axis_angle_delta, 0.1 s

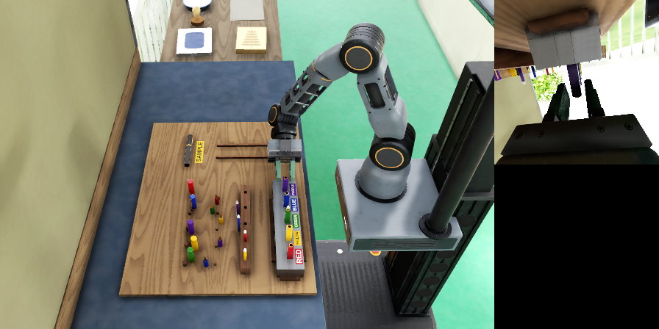R 363 55 99, 0 93 -37, -100 0 -1, 27. Base. Camera 466 934 1088, 0 -68 -73, -100 0 -1

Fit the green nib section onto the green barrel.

position: 0.0 0.1 3.2; rotation: -0.77 -0.10 0.63 0.4
base: 0.0 0.0 0.0
